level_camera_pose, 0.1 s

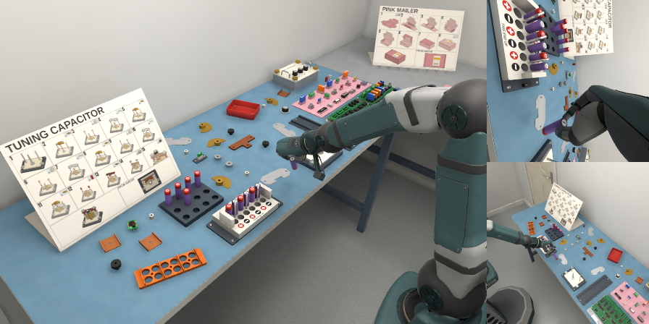R 165 674 912, 23 80 56, -92 0 39, 6, tips 16 31 124, 16 61 126, 6 44 70. Base. Camera 797, 2 60 80, 100 -3 0
R541669478523580556408500539006t500500500i500500500m500500500 B500500500

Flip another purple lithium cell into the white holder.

R541665477523583551409500542000t500503499i500498499m500500501
